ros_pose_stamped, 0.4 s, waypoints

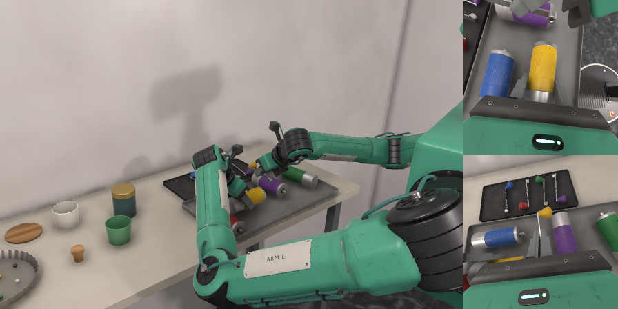R 669 -189 89, 69 -15 -71, -20 -98 1, 1. L 639 -72 46, -13 -59 -80, -98 20 1, 47. Base. Camera 1 798 676, 57 -72 -41, -78 -63 3
right_pose: {position: {x: 0.6686, y: -0.1889, z: 0.0894}, orientation: {x: 0.919, y: -0.090, z: 0.381, w: 0.044}}
right_gripper: {position: 0.0015}
left_pose: {position: {x: 0.6390, y: -0.0721, z: 0.0460}, orientation: {x: 0.600, y: -0.733, z: 0.199, w: 0.250}}
left_gripper: {position: 0.0475}
base: {forward: 0.0000, left: 0.0000, turn_left: 0.000}

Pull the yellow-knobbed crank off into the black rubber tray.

right_pose: {position: {x: 0.7500, y: -0.1751, z: 0.1171}, orientation: {x: 0.922, y: -0.091, z: 0.375, w: 0.043}}
right_gripper: {position: 0.0000}
left_pose: {position: {x: 0.6393, y: -0.0420, z: 0.1046}, orientation: {x: 0.599, y: -0.733, z: 0.200, w: 0.251}}
left_gripper: {position: 0.0376}
base: {forward: 0.0000, left: 0.0002, turn_left: 0.000}
